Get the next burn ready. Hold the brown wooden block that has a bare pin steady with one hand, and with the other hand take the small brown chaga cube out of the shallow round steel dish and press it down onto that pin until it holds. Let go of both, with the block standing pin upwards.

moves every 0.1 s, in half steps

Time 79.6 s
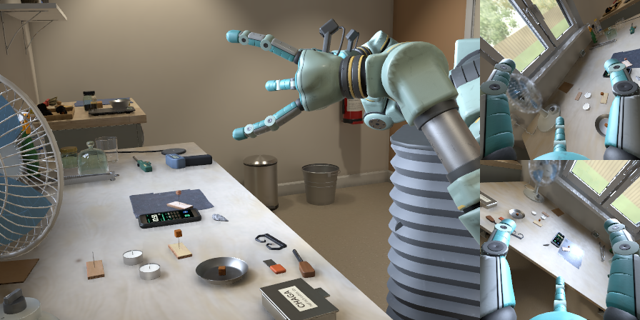C513 R545527550417529453450499587142t500418647i571541647m429541647e610559625 L506519439412507546547509588142t500582647i571459647m429459647e590570383

R504498500 L504496500
Le489508507
Le476520518
Le465530529
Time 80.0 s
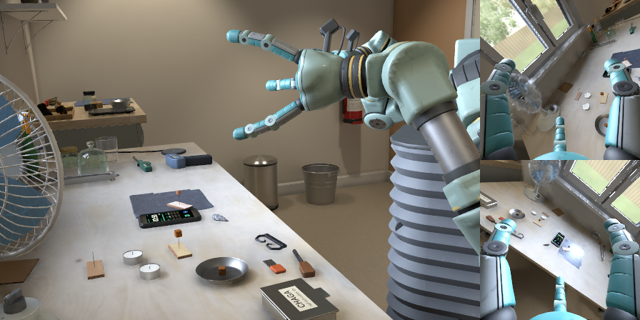C513 R546527550417529453450499587142t500418647i571541647m429541647e610559625 L506519439412507546547509588142t500582647i571459647m429459647e588572384

Le459532534
L502498502e456530536
Le456528536
Le456526536
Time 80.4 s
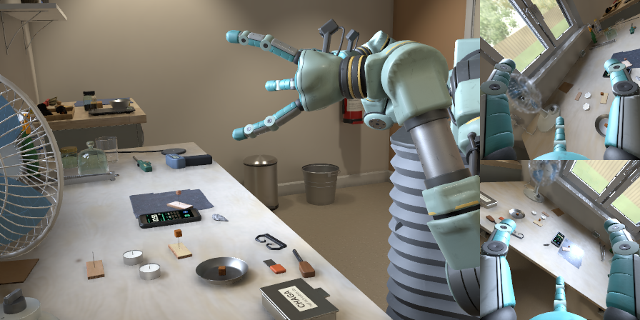C513 R546527550417529453450499587142t500418647i571541647m429541647e610559625 L506519439412507546547509588142t500582647i571459647m429459647e581578391

Le456522538
Rt500503500i497499500m503499500 L502498500t500497500i497502500m503502500e458518536
Rt500512500i490494500m510494500 L489506505498498496500t500488500i490506500m510506500e476504516
Ri490494500m510494500 L473520510495494489500t500488500i490506500m510506500e488490497
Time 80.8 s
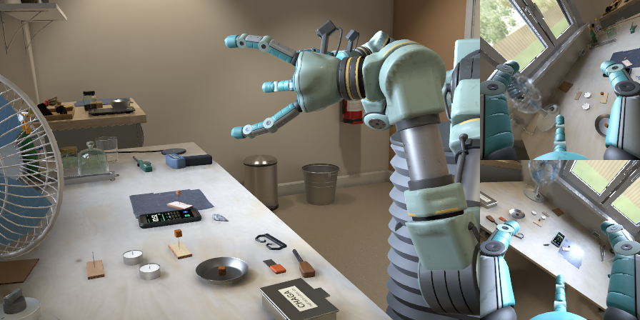C513 R546527550417529453450499587131t500426647i564537647m436537647e610559625 L505521439411509546546508588131t500574647i564463647m436463647e574581397

Rt500510499i491495499m509495499 L450536515492490483500t500490500i491505500m509505500
Rt500506499i491495499m509495499 L434550518488486477500t500494500i490505500m510505500
Rt500505500i490494500m510494500 L422558523487484473500t500495500i490505500m510505500
Rt500505500i490494500m510494500 L417564524487482469500t500495500i497502500m503502500
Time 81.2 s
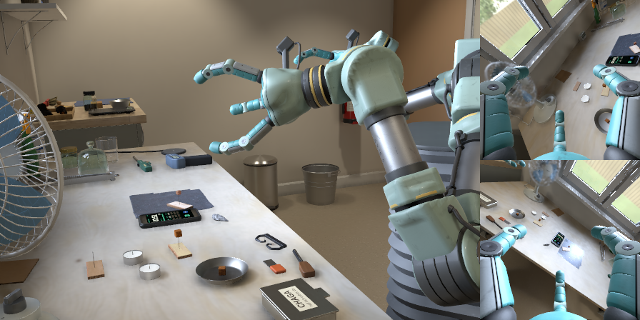C513 R546527550417529453450499587107t500435646i552530647m448530647e610559625 L491531443411526537540509591108t500565647i552469647m448469647e571575393

Rt500507500i489494500m511494500 L413566526487482469500t500494500i497502500m503502500e453436486
Rt500508500i490494500m510494500 L413566528487482469500t500501500i496503500m504503500e443430491
Rt500509500i490494500m510494500 L415564526487482471500t500490501i480512499m520512499e438426498
Rt500509500i490494500m510494500 L417562524487484471500t500497500i499500500m501500500e435426506
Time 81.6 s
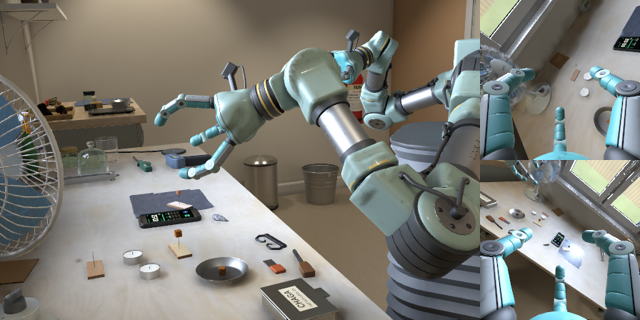C513 R545527550417529453450499587081t500445646i540523647m460523647e610559625 L475545448414546523531509595086t500557648i542476647m458476647e561563391

Rt500509500i490494500m510494500 L424556521487484473500
Rt500508500i490494500m510494500 L430552520488486475500t500502499e438438522
Rt500512500i490494500m510494500 L434550518490486477500e439444528
Rt500512500i491495500m509495500 L434548518490486477500e438452538
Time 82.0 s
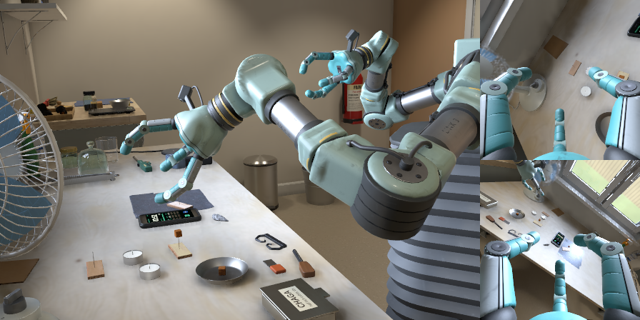C513 R546527550417529453450499587054t500458647i528516647m472516647e610559625 L461556451422561511524512596099t500558647i549471647m451471647e550551395

Rt500512500i496497500m504497500 L434548518490488477500e437462548
Rt500512500i497498500m503498500 L430550522490488477500e434472562
Rt500502500i496498499m504498499 L424558523488486475500e426476579
Rt500510496i483490493m517490493 L415560526487484473500e420480601
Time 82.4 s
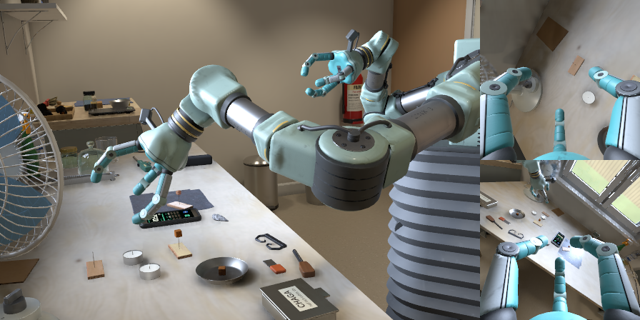C513 R546527550417529453450499587038t500469646i522512646m478513646e610559625 L447567454432573500517516597100t500558647i550471647m450471647e538544405

Rt500502500i499500500m501500500 L411562528487482471500e420482619
Rt500511497i490494496m510494496 L415560528489484471500e426476628
Rt500500502i508505503m492505503 L425554527488486475500e435474631
L436544522490488479500e445472631
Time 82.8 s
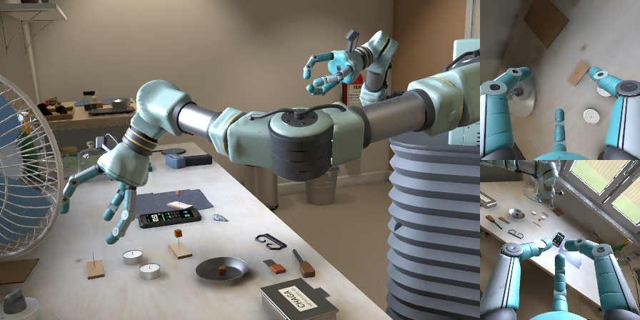C513 R545527550417529453450499587022t500477645i515508644m485509644e610559625 L434578457446583488511521597100t500558647i550471647m450471647e525540427

R504496500t500496502 L452532520492490483500e461468619
L465522513493492489500e470472604
L481510508497496494500
hold
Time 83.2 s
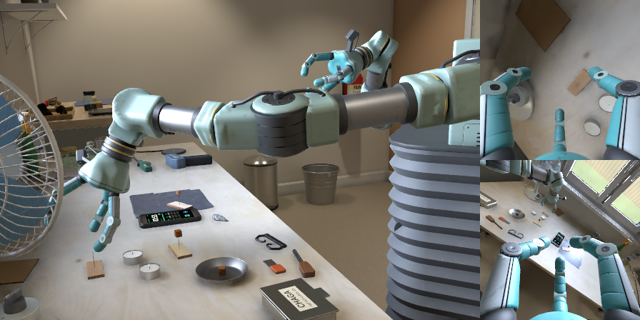C513 R545527550417529453450499587037t500474647i523513646m477513646e610558625 L426584460455587482508525597100t500558647i550471647m450471647e519535445

hold
hold
hold
hold
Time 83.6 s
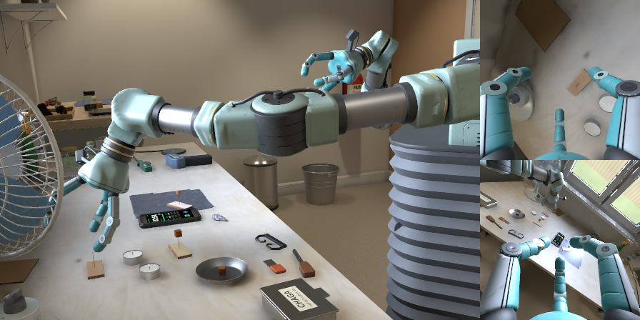C513 R545527550417529453450499587037t500473647i523513646m477513646e610558625 L426584460455587482508525597100t500558647i550471647m450471647e519535445

hold
hold
L506494503
R506496501 L508492503
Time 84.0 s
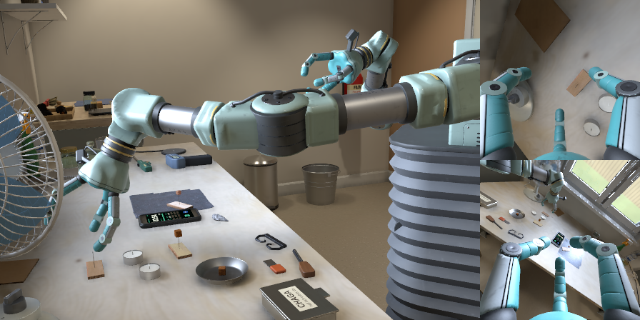C513 R545527550417529453450499587037t500473647i523513646m477513646e610558625 L426584460455587482508524597100t500558647i550471647m450471647e519535445

hold
hold
R504496500
hold
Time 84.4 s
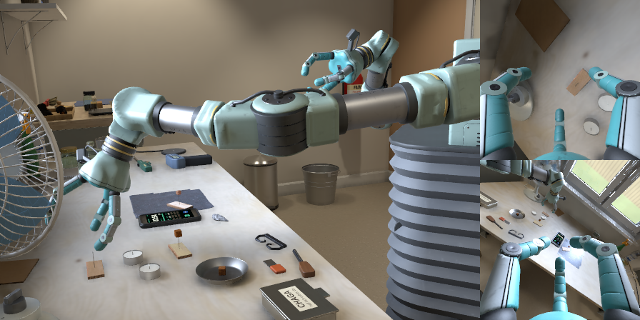C513 R546527550417529452450499587037t500473647i523513646m477513646e610558625 L426584460455587482508524597100t500558647i550471647m450471647e519535445

hold
L502516502500502502500
L498536502500504502500e498512516
L496554502500506502500e498518520
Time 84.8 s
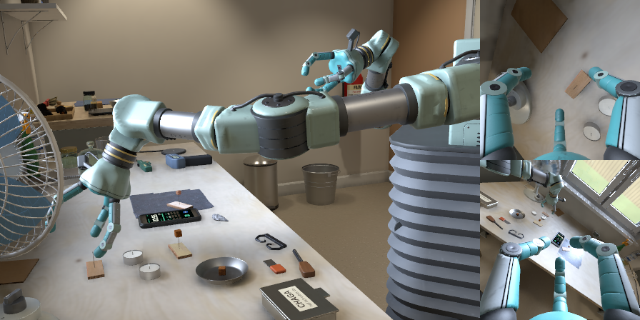C513 R546527550417529453450499587037t500473647i523513646m477513646e610558625 L425588460454587482510525596100t500558647i550471647m450471647e519536445

L496554502e500520524
L500544502500502502500e500518520
L504530500e497510516
L504518498
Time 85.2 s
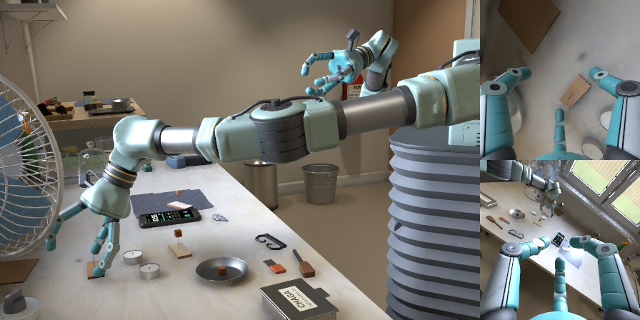C513 R546527550417529453450499587037t500473647i523513646m477513646e610558625 L424597460453587483511525596100t500558647i550471647m450471647e519539447

L504512498
L504506500
hold
Lm499500500
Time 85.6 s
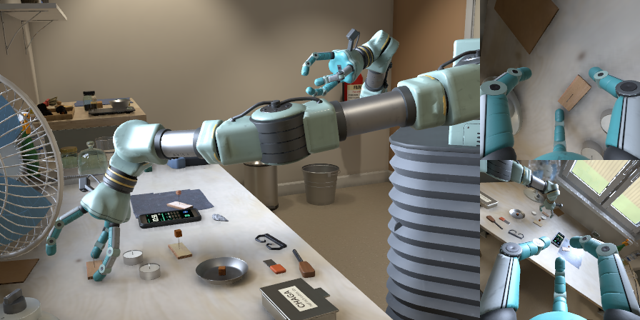C513 R546527550417529453450499587037t500473647i523513646m477513646e610558625 L424598460453586483511525596100t500558647i550471647m450470647e519540448

hold
hold
L506500501
L506502501m499501500
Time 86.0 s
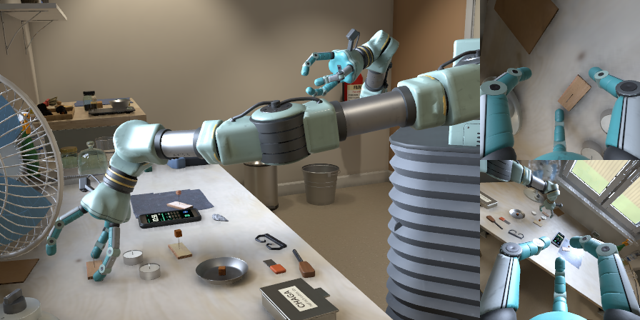C513 R546527550417529453450499587037t500473647i523513646m477513646e610558625 L424599460453586483511525596100t500558647i550471647m451470647e519540448

hold
hold
hold
L504498500t500491500i494504500m506505500
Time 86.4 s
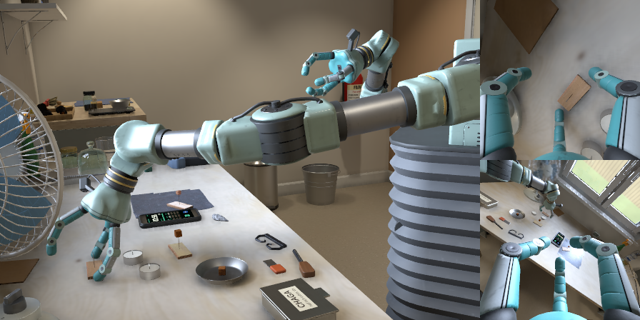C513 R546527550417529453450499587037t500473647i523513646m477513646e610558625 L424599460453586483511525596099t500558647i549471647m451470647e519540448

L504496500t500488500i491506500m509507500
Li490506500m509507500
L504496500t500494500i496502500m504503500
Lt500496500i496502500m504502500
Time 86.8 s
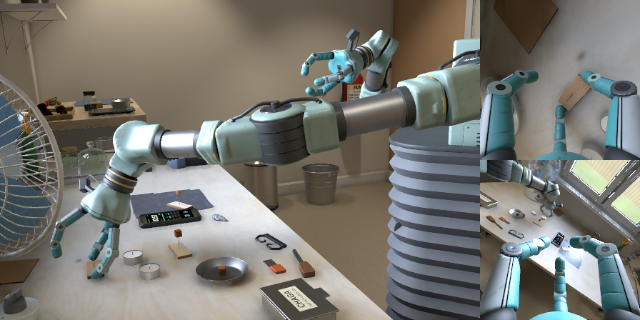C513 R546527550417529453450499587037t500473647i523513646m477513646e610558625 L424599460453587483511525596077t500546647i540476647m459477647e519540448

Li495503499m505503499
Lt500499500i498502500m502501500
Lt500496499i496502499m504502499
Lt500493499i493504499m508505499
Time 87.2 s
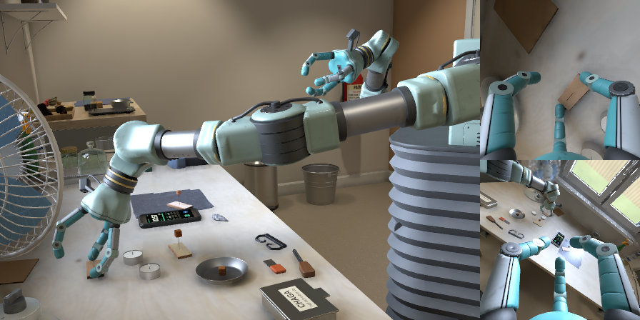C513 R546527550417529453450499587037t500473647i523513646m477513646e610558625 L424599460453586483511525596068t500542646i536479646m464479646e519540448

Lt500495499i494503499m506504499
Lt500496500
Lt500497500i501500500m502502500
Lt500498500m501502500
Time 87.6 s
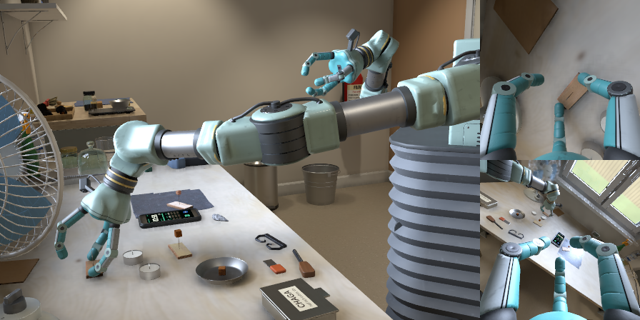C513 R546527550417529453450499587037t500473647i523513646m477513646e610558625 L424599460453586483511525596062t500540646i532481646m466479646e519540448

Lt500499500i503499501m500502500
L504498500
L506500501m500501500
L508500497500494500500i501499500
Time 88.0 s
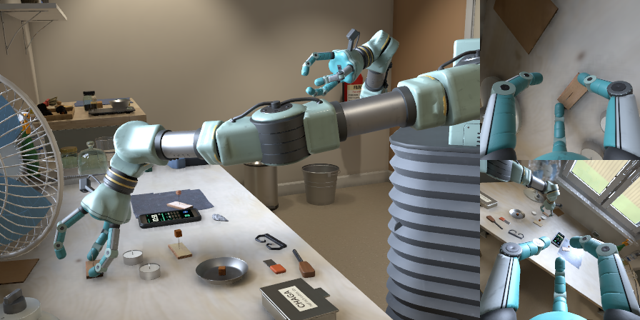C513 R546527550417529453450499587037t500473647i523513646m477513646e610558625 L424599460453586483511525596064t500540646i534481646m465479646e519540448

L515500491500486500500m500501500
L521500486498476500500t500501500i501499500m499501500
L526500482498468500500e500488504
L528500479498464500500
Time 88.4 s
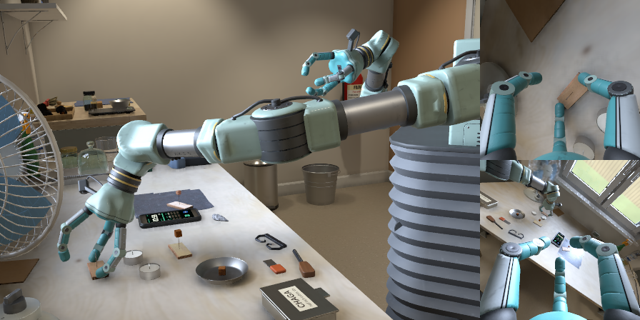C513 R546527550417529453450499587037t500473647i523513646m477513646e610558625 L427599458456586476495525597065t500541646i535480646m465479646e519539447

L528500477498462500500
L528500479500464500500t500499500
L526500480500468500500
L522500484498474498500
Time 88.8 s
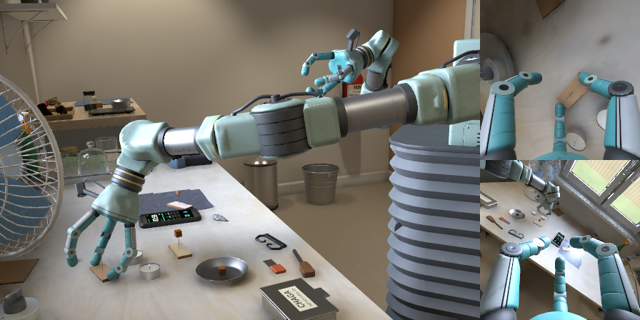C513 R546527550417529452450499587037t500473647i523513646m477513646e610558625 L432599454462586467475524594066t500541646i535480646m465479646e519537446

L517500488498480498500
hold
hold
L506500497
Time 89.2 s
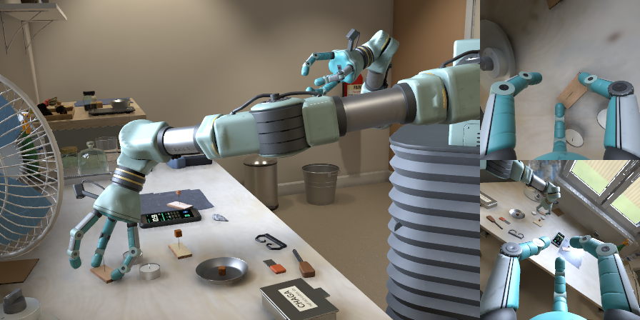C513 R546527550417529452450499587037t500473647i523513646m477513646e610558625 L433599453464587465469524592066t500541646i535480646m465479646e519537447

hold
hold
hold
Lt500500501i501499500m499500500
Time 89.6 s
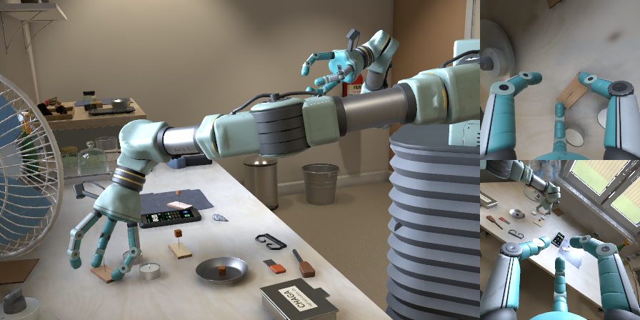C513 R546527550417529452450499587037t500473647i523513646m477513646e610558625 L433599453464587465469524592066t500541646i535480646m465479646e519537447

Lt500502500i502499500m498499500
Li502499500
Lt500503500i502499500
hold
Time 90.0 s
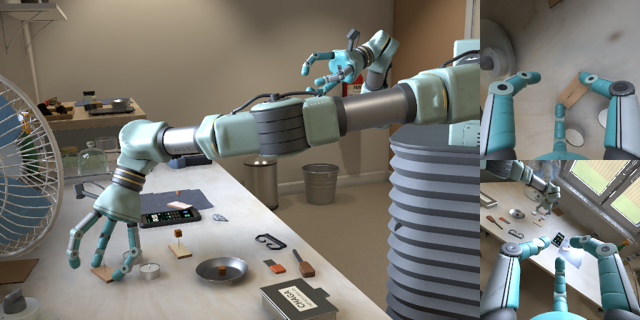C513 R546527550417529452450499587037t500473647i523513646m477513646e610558625 L433599453464587465469524592069t500542646i537479646m463479646e519537447

L506496499t500503501
L506482501
L504464500
L506456503504496500500
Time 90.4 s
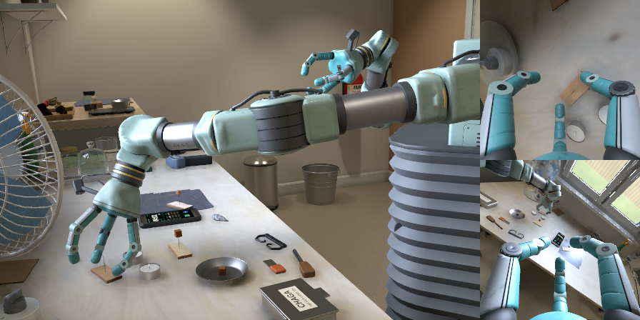C513 R546527550417529453450499587037t500473647i523513646m477513646e610558625 L433596453465587464469525592071t500544647i537478646m463478646e519535446

L508460505510494499500t500499500
L508472505520490498500
L506482503528486499500
L506486501534482497500
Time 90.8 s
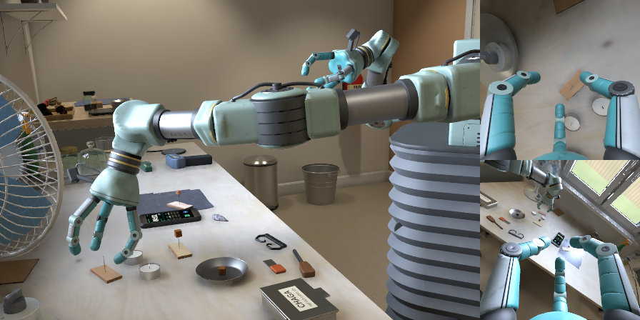C513 R546527550417529453450499587037t500473647i523513646m477513646e610558625 L434591454468591474462512592070t500544647i537478646m463478646e519532444

L506488503536480497500
L508488503538480498500
L508488505538482498500
L508490503538482498500
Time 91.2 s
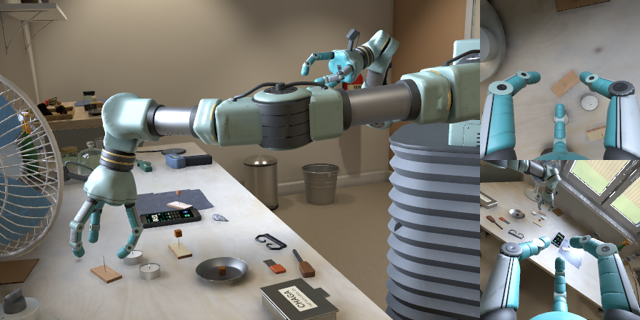C513 R546527550417529452450499587037t500473647i523513646m477513646e610558625 L434590455472596494451491587070t500544647i538478646m463478646e519532440

L510490505536482497500
L510490505536480497500
L510490505536480497500
L508490503534482497500
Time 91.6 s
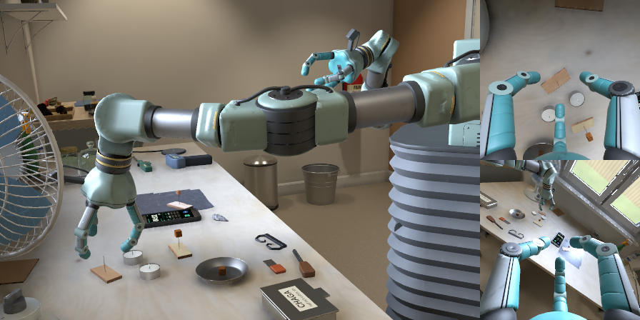C513 R546527550417529452450499587037t500473647i523513646m477513646e610558625 L435589456474596513440473575070t500544647i538478646m463478646e521533436

L508492503530484497500
L508492503524488498500
L508494503518492500500
hold
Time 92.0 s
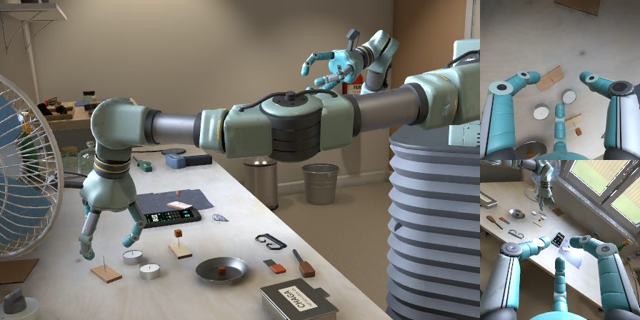C513 R546527550417529452450499587037t500473647i523513646m477513646e610558626 L436588457474593525434464566070t500544647i538478646m463478646e522534433

hold
hold
L504496502500500500500t500495499i497502500m503502500
Lt500492500i494504501m506504501
